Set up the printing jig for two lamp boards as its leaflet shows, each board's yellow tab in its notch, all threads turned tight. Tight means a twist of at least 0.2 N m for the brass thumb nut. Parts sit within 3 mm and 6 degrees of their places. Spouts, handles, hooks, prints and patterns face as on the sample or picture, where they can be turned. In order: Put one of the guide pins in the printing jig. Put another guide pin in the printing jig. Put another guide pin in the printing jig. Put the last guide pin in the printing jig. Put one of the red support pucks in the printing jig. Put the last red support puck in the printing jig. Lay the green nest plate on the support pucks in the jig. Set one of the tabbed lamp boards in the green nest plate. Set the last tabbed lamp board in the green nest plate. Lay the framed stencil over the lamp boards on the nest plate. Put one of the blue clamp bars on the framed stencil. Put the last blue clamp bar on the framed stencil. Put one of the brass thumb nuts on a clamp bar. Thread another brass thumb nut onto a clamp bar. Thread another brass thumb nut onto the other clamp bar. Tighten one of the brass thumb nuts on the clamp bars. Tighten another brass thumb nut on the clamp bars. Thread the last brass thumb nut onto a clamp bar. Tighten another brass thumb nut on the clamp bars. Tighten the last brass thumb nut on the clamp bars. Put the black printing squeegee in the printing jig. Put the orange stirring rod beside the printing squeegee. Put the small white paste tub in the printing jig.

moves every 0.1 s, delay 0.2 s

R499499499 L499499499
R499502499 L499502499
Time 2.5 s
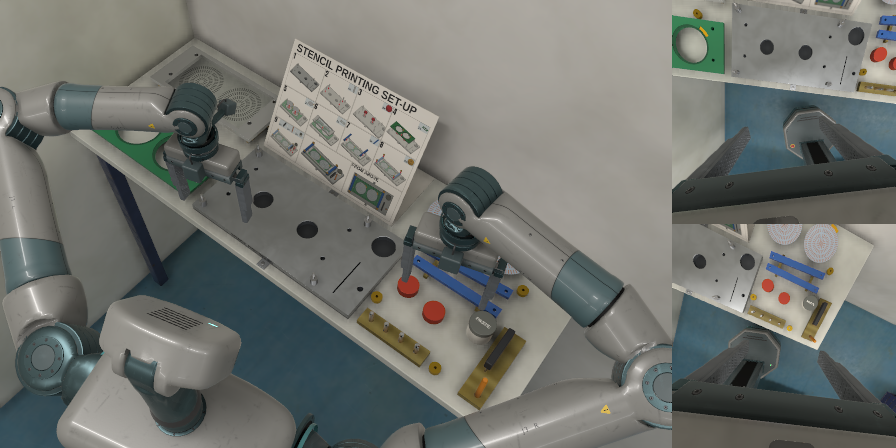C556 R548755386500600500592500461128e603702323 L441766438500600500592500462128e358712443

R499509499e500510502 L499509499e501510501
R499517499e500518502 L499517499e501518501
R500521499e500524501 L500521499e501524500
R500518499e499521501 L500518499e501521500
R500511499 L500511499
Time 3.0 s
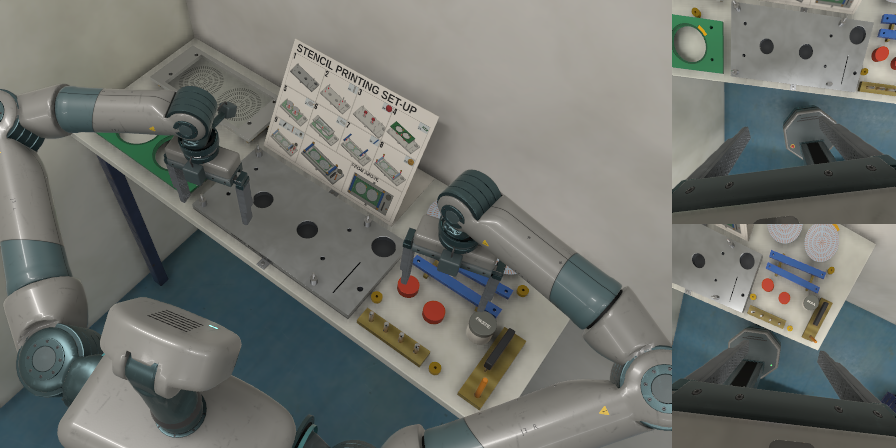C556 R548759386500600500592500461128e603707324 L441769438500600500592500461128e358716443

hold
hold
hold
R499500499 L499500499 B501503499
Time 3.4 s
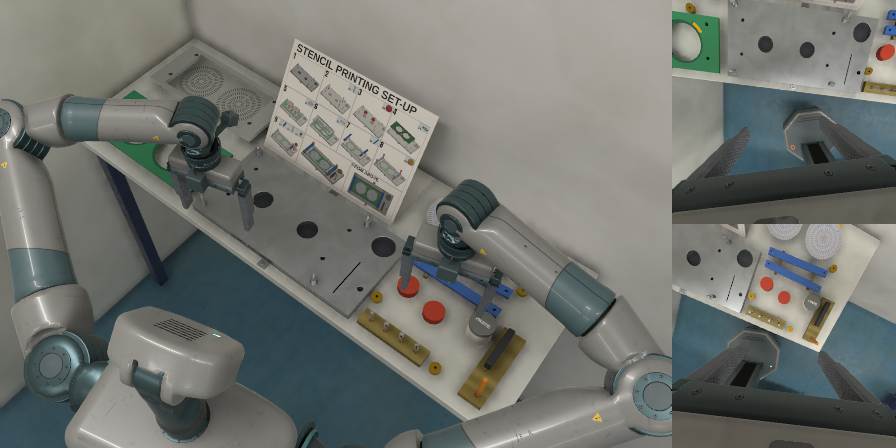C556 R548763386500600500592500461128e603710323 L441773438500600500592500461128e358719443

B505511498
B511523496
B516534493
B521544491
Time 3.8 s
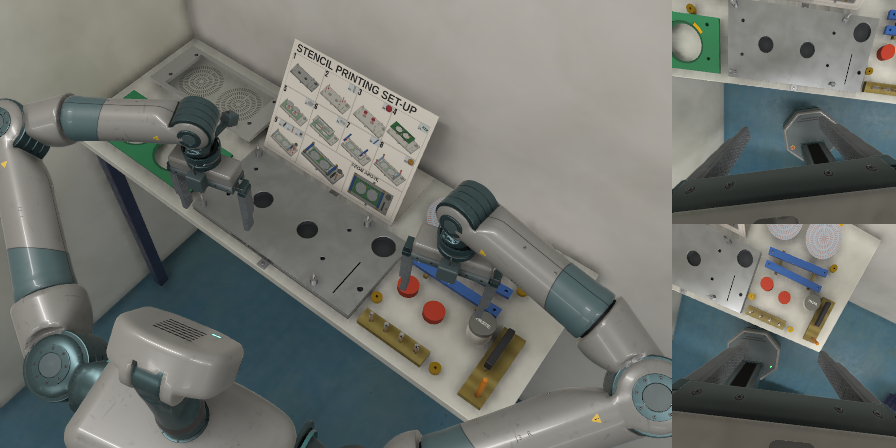C556 R547763387500600500592501461128e600710326 L441773440500600500592500461128e355719447

B525551490
B527556489
B527557489
B527556489
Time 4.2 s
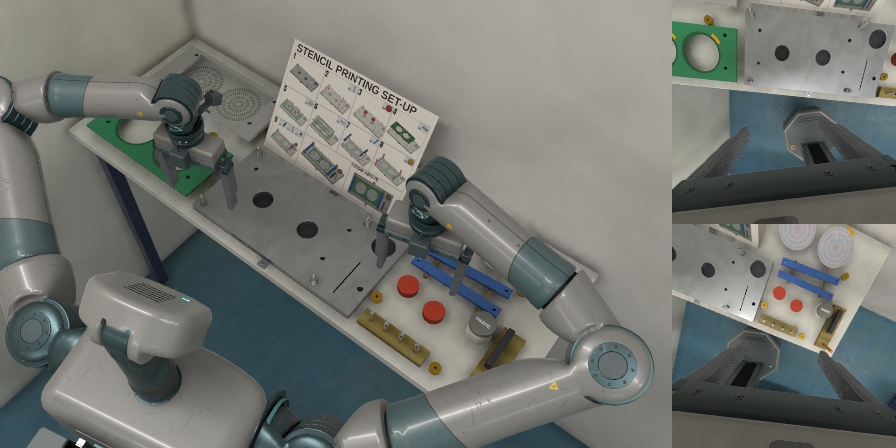C556 R532763404500600500591500458128e585710340 L427774460500600500591500458128e344719467

B525553489
B522547490
B518539492
B514529495
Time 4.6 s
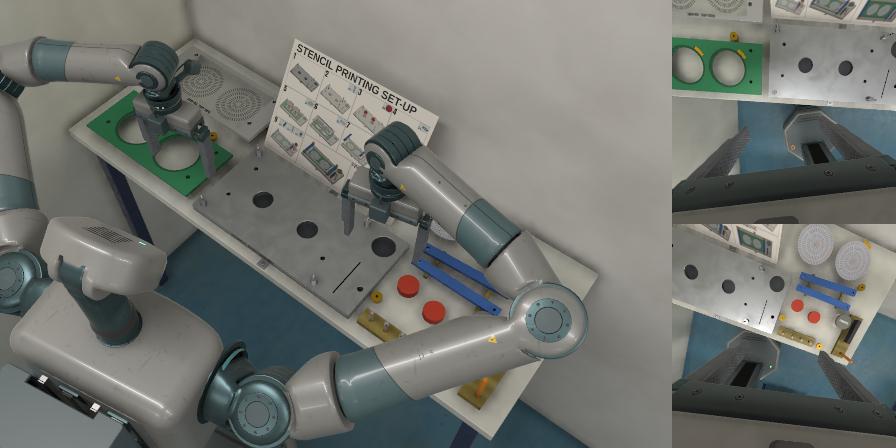C556 R519763419500600500590500455128e569710353 L416774477500600500590500456128e332719489

B508518497
hold
hold
hold
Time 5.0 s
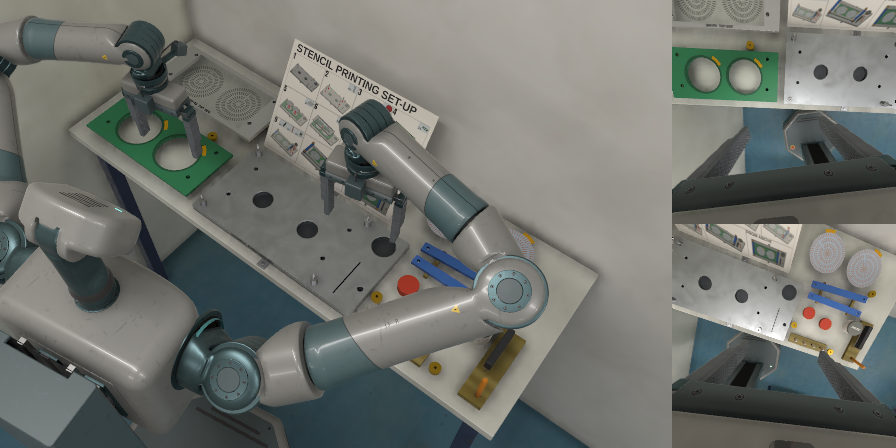C556 R512763427500600499589500454128e563710359 L410774487500600499589499454128e328719498

hold
hold
hold
hold
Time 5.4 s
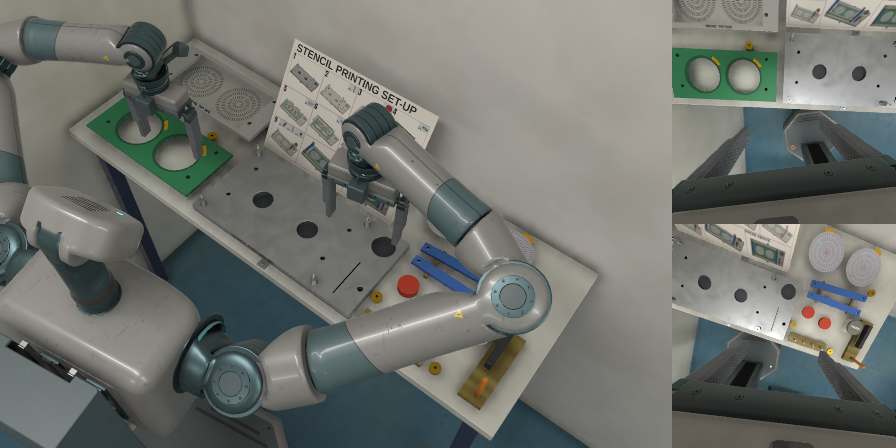C556 R514763425500600500589500454128e563710359 L411773486500600500589500454128e328719497

hold
hold
hold
hold
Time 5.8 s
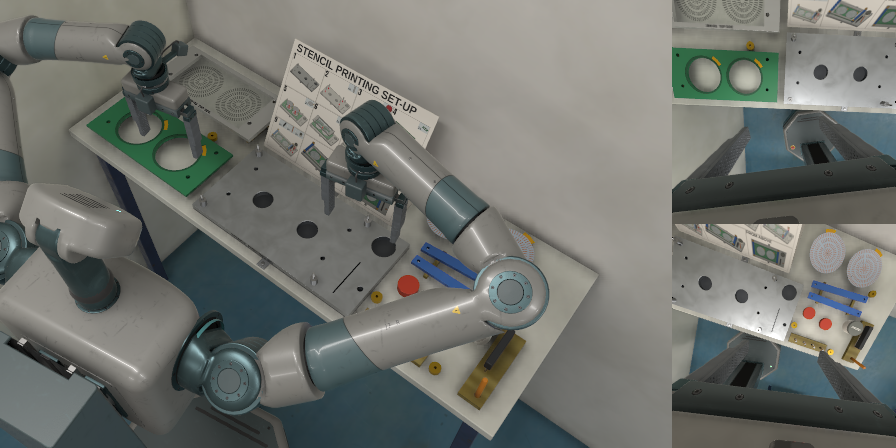C556 R513763426500600500589500454128e563710359 L411773486500600500589500454128e328719497

hold
R500503498500500500460 L495500502
R500508496500500500460 L490501506
R501518494500501500460 L480506515
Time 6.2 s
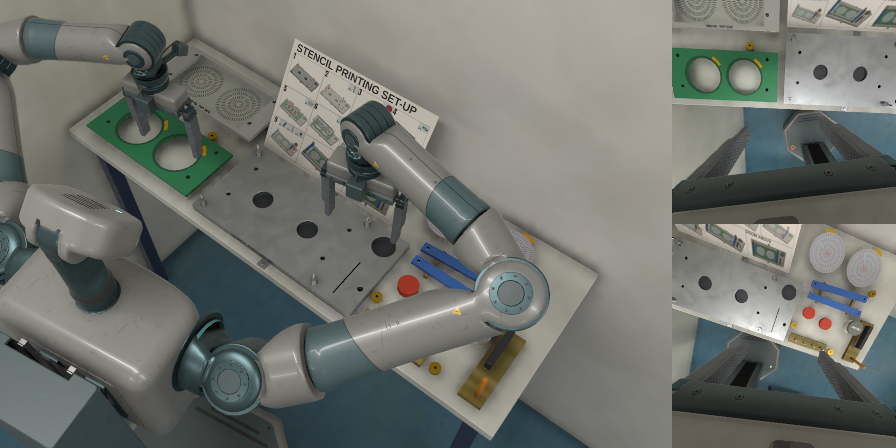C556 R513763426500600500589500454107e563710359 L411773486500600500589500454128e328719497

R502527491500501500460 L470512523
R504536489500502500460 L458520532
R505541487500502500470e509522488 L450527538e452527486
R505544486500502500500e508522486 L444531542e449528483
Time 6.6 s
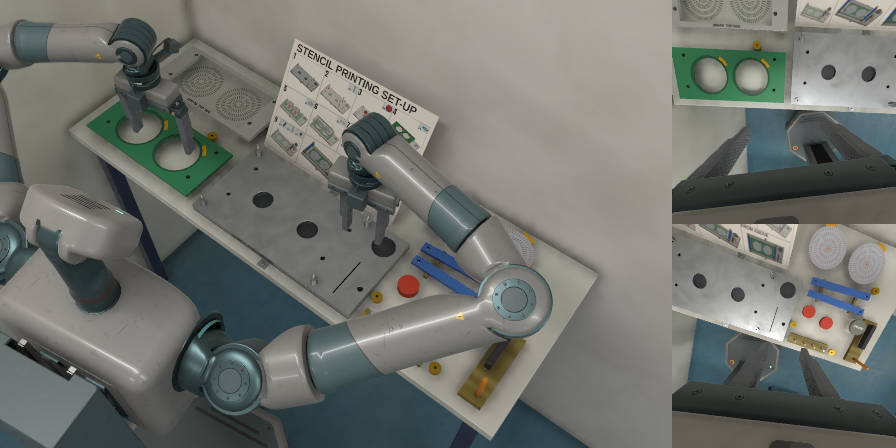C556 R515773423500600500588500453033e565715357 L400778495500600500589500454128e319725495

R505545485500502500500 L442533544e452527480
R505545484500502500500 L442534544e456526479
R506545484500503500500 L444534543
R506545485 L449531539
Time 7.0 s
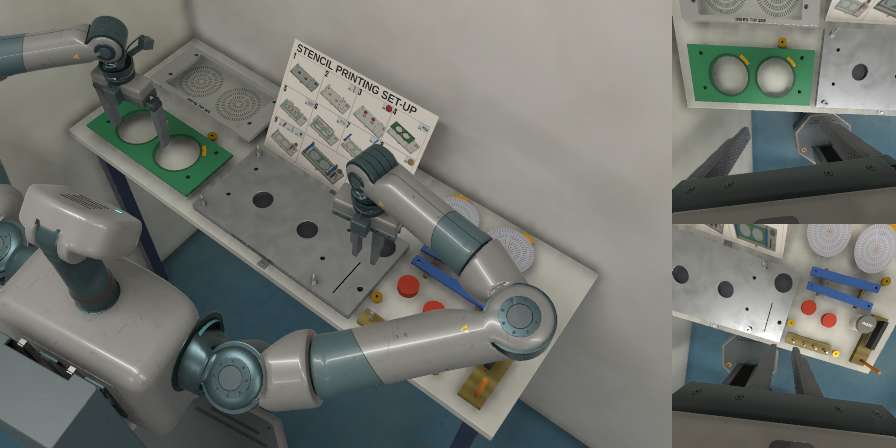C556 R516787419500600500587500451028e568723352 L384788508500600499589499454128e302734489

R507545485501503500500 L456528533
R506545485 L467521525
R506545484501502500500 L478514516
R505542485500502500500e503521489 L489506508
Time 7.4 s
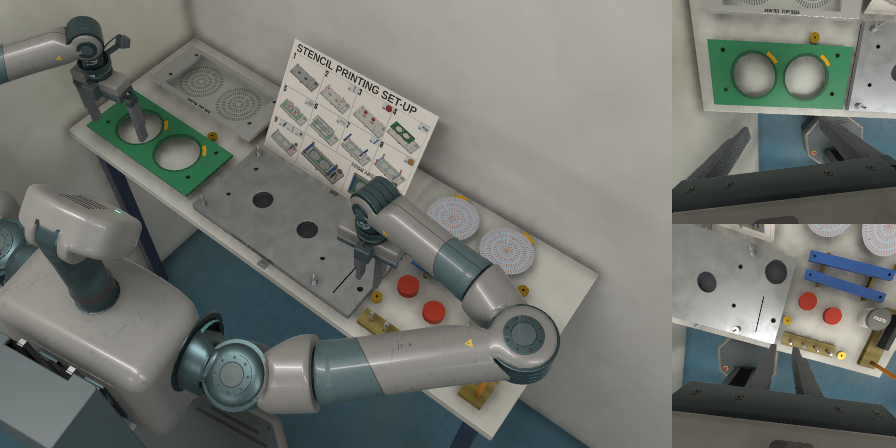C556 R518802415500600500586500448028e570732347 L368798519500600499589499454128e292740483

R505538487500502500500e502515490 L495502503
R504529491e501511494
R503520493
R501510496
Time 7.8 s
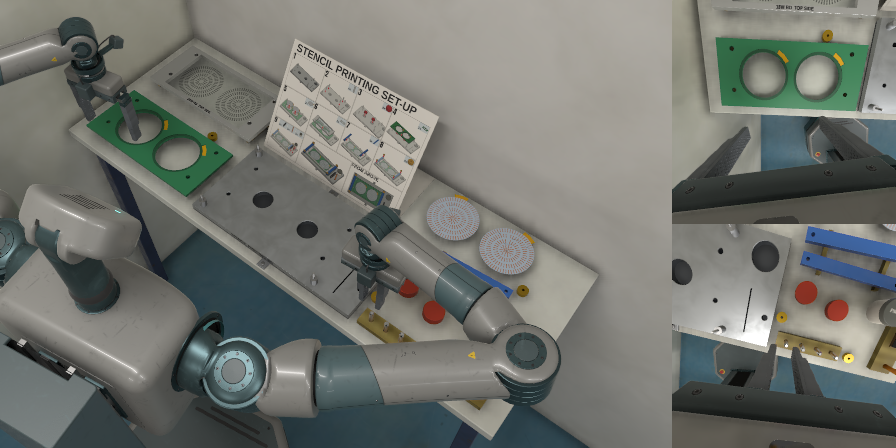C556 R520815410499600500585500447028e571738343 L365800522500600500589500454128e291741482

L500499499
hold
hold
hold
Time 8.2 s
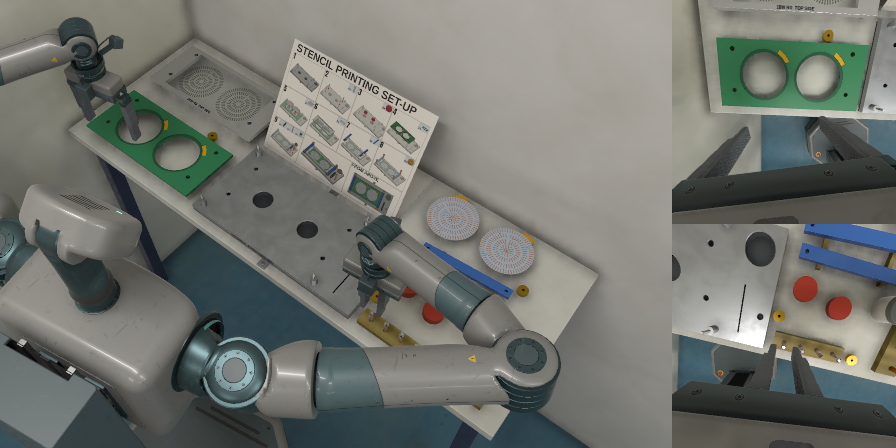C556 R520818410500600500584500446028e571739342 L365800522500600500589500454128e291741482

hold
R500499499500501500500
R500498499 L500498498
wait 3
R500504499
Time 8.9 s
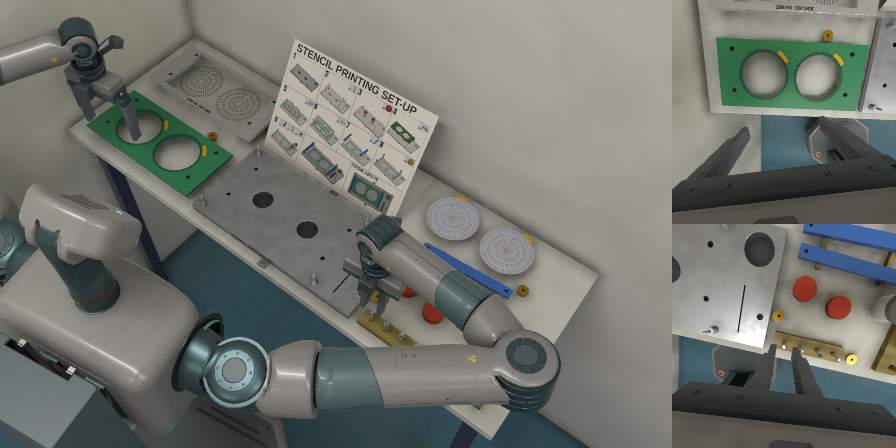C556 R521818410500600500584500446028e571739342 L365800522500600500589500454128e291741482

R500511498 L500499499
R500521498
R500528498500499499500
R500527499
R500521499
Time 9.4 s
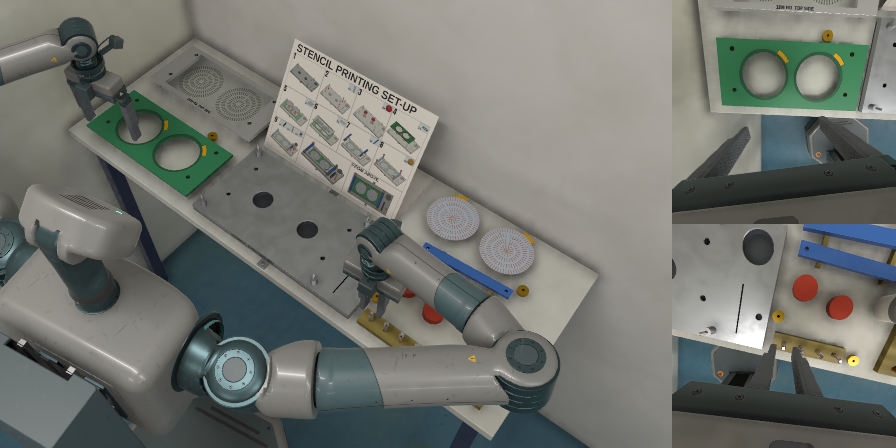C556 R521822409500600500584500446028e572742343 L365800522500600500589500454128e291741482

R500512499
hold
hold
hold
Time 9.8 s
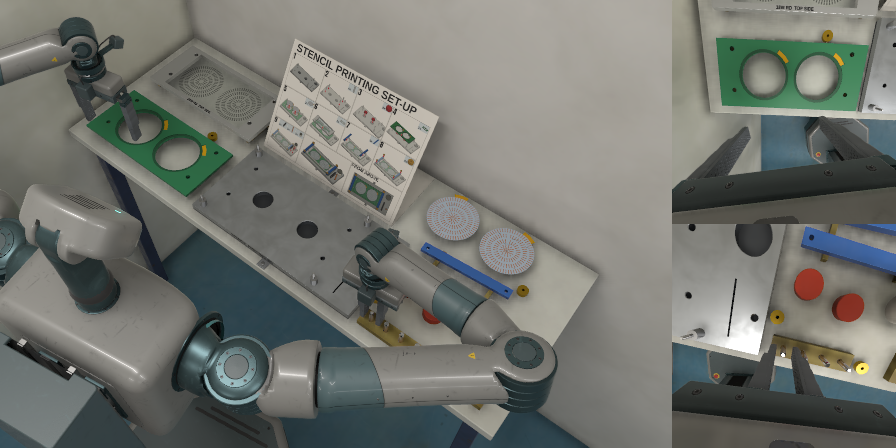C556 R521829409500600500585500447028e572744344 L365800522500600500589500454128e291741482

R499499499500500500472
hold
hold
hold
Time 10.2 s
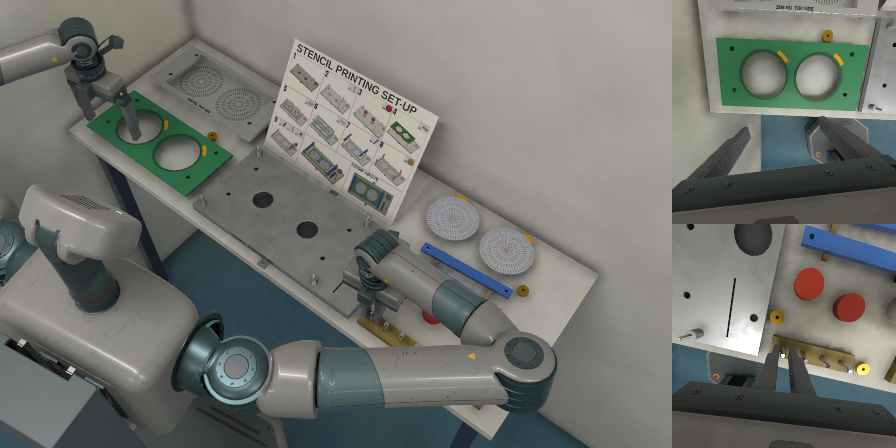C556 R521829409500600500585500447009e572744344 L365800522500600500589500454128e291741482

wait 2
R501494499
R500487499
R500475499
R499465501
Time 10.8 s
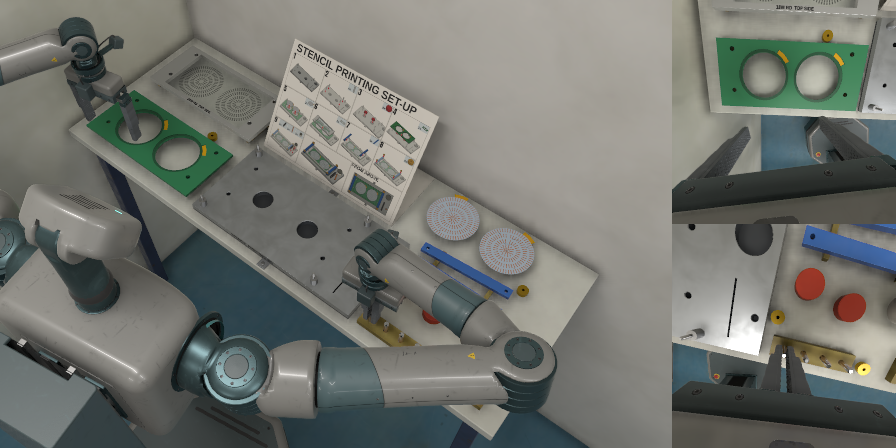C556 R520828409500600500584500446008e572744344 L365800522500600500589500454128e291741482

R494460508e499479510
R487460518e498476525
R478469532e495475548
R470480545500499500500e492478564
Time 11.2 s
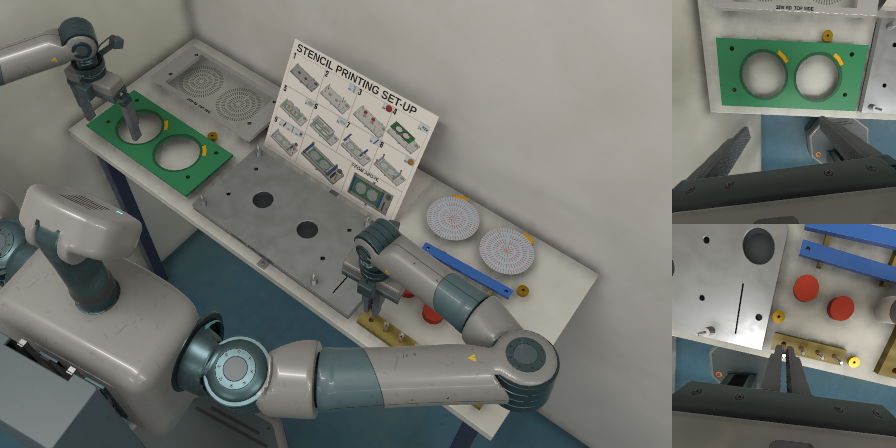C556 R520817411500600500584500446008e571738346 L365799521500600500589500454128e291741482

R463490555e487483577
R459496561e481488583
R457498563501499500500e475492584
R456499563501498500500e471494580
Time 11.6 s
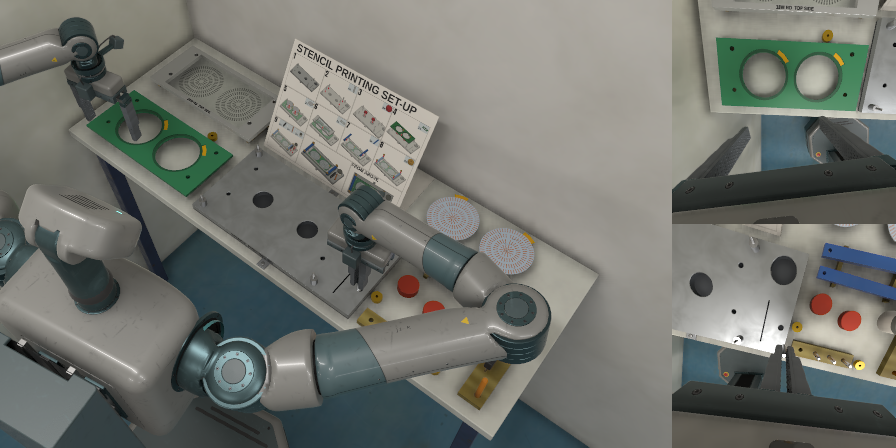C556 R510811426501600499585499447008e567731370 L365800522500600500589500454128e291741482

R456499563e467495575
R456500563e463497571
R456499564501499501500e460499567
R456499564501498501500e457500563
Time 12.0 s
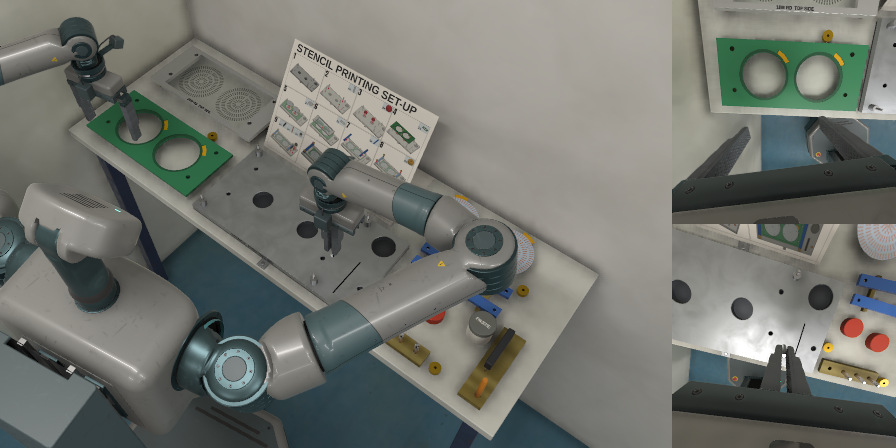C556 R495811447501600499586499449008e556729396 L365800522500600500589500454128e291741482

R457499564
R458499564
R458499564502499500500
R458499564502498500500
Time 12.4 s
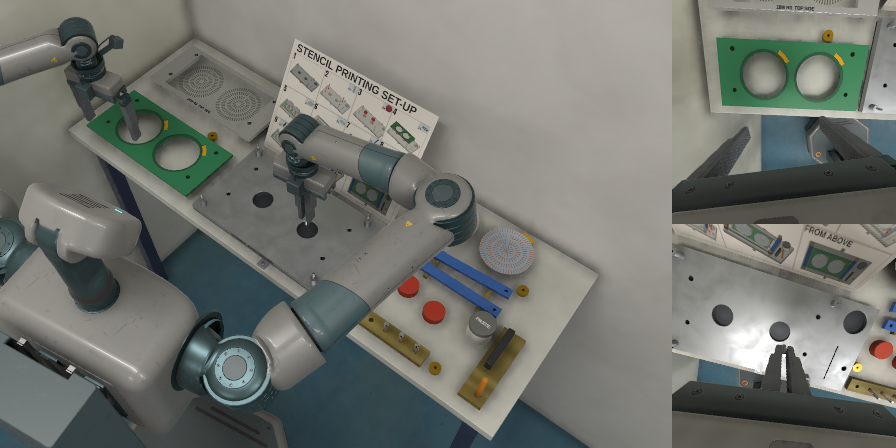C556 R480811469500600499587499450008e541729416 L365800522500600500589500454128e290741482

R458499564
R458501563
R459505562501499500500
R461511560
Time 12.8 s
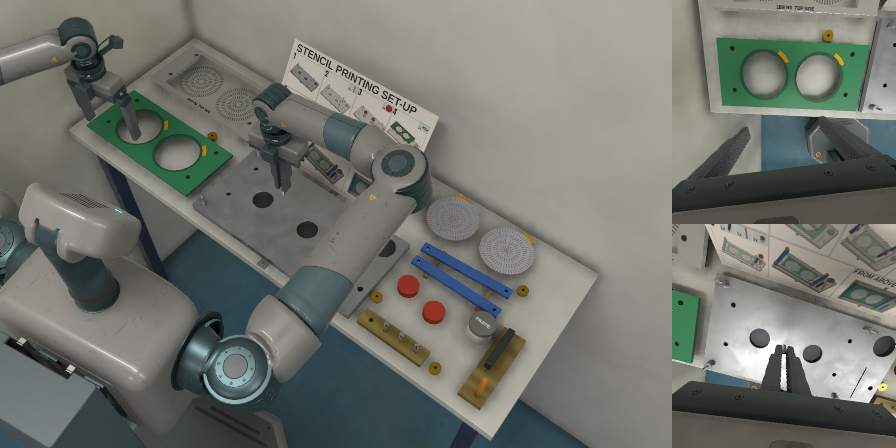C556 R466811491500600499587499451008e522732433 L365800522500600500589500454128e291741482

R466520551502499500500
R473527541502499500500
R484526527
R493520515
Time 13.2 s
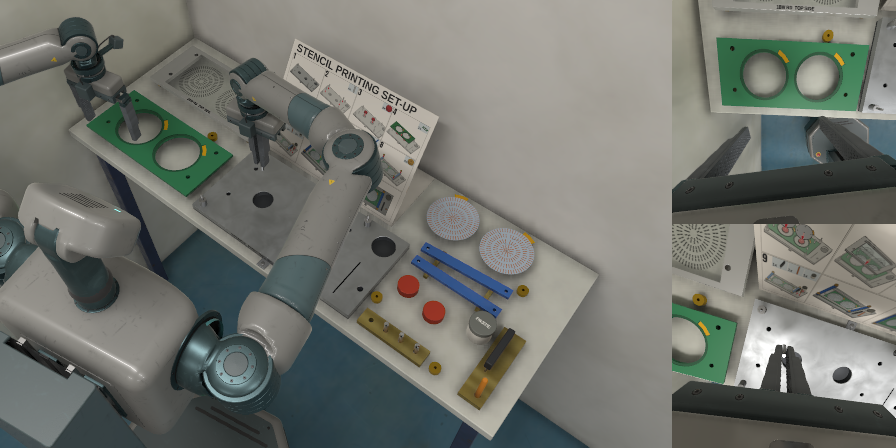C556 R452815510500600499588499452008e502739444 L365800522500600500589500454128e291741482

R498511506
hold
hold
R501500499
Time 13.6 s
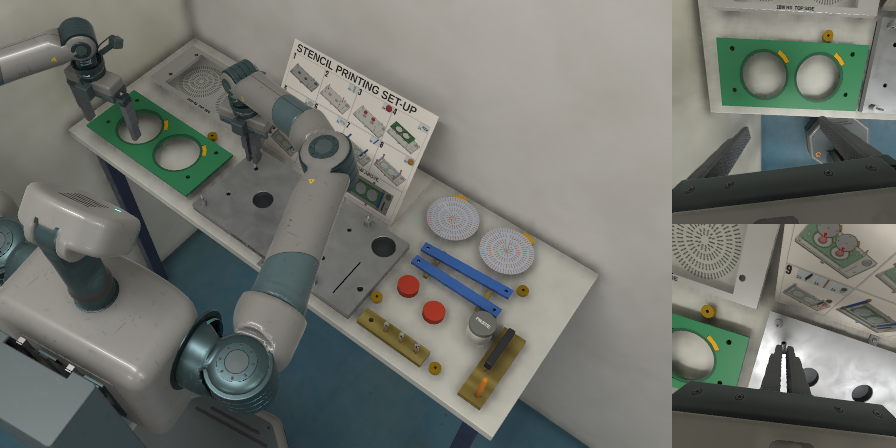C556 R449822516500600500588500453008e497743446 L365800522500600500589500454128e291741482

hold
hold
hold
hold
R502498498
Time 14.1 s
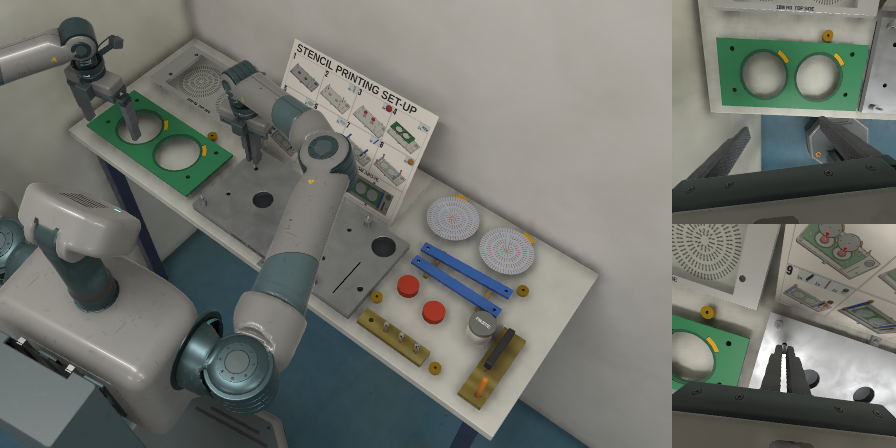C556 R449822516500600500588500453008e497743446 L365800522500600500589500454128e291741482

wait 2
R501499498
hold
R500499498
hold
R500499498
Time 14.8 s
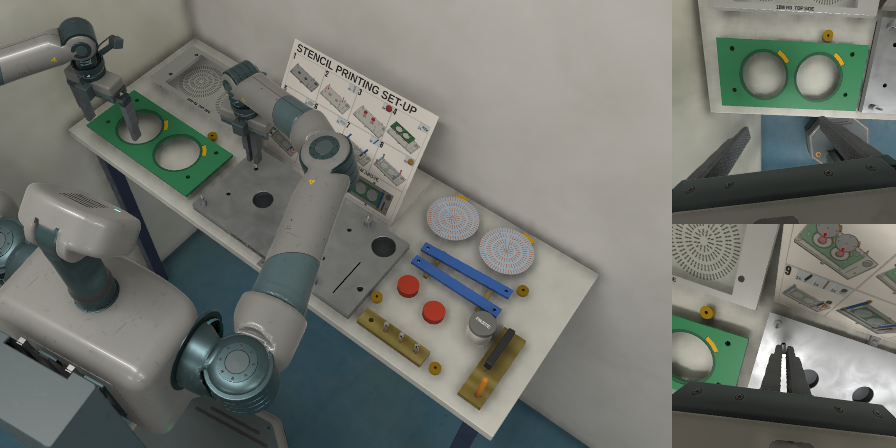C556 R449822516500600500588500453008e498743446 L365800522500600500589500454128e291741482

R499501498
R499502498
R499504498
R500505498
R501505498
R501505498
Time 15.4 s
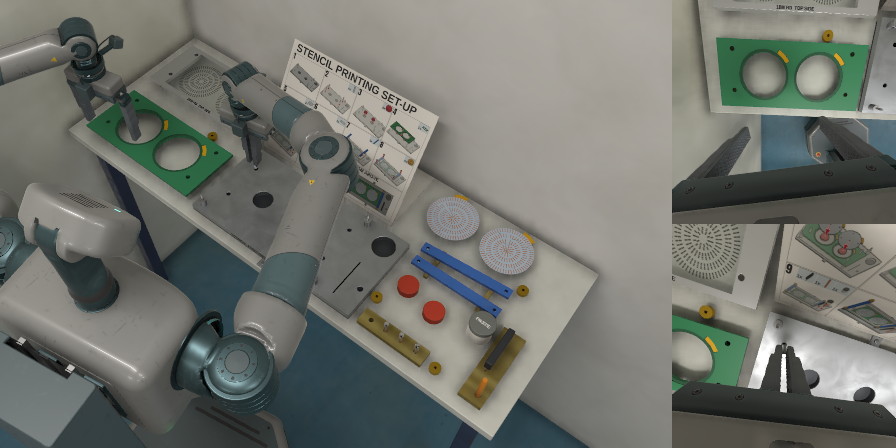C556 R449823515500600500588500453008e498744446 L365800522500600500589500454128e291741482

R501505498e497503501
R500505498e495501502
R500507498e495504502
R500509498
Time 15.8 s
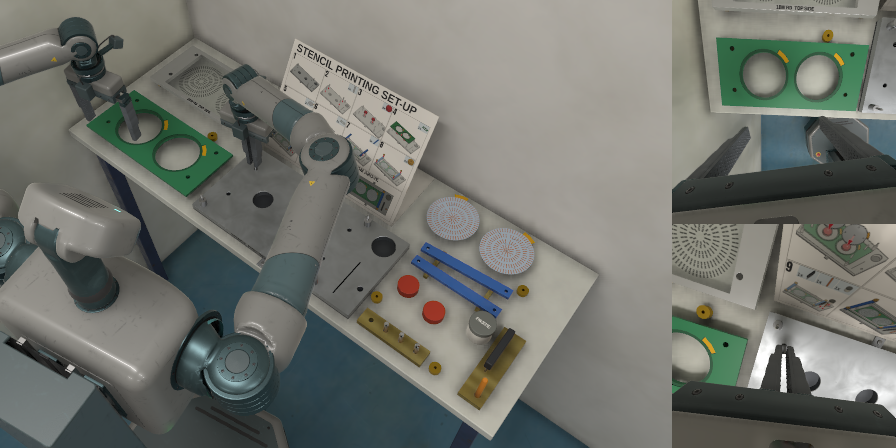C556 R449825516500600501588500453008e498744446 L365800522500600500589500454128e291741482

R500511498
R500509498
R500509498
R500508497
